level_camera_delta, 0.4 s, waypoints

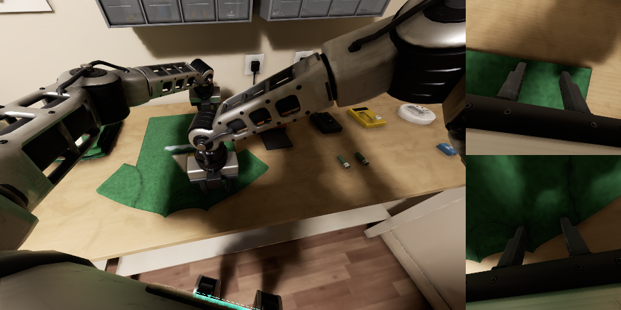R -45 403 228, 0 100 0, 99 0 15, 50. L -106 401 600, -4 91 41, 99 0 10, 50. Base. Head 12 49. Camera 428, 0 76 66, 100 0 0

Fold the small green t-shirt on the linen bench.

R499507503 L499506505500500500500 B500500500 E500500
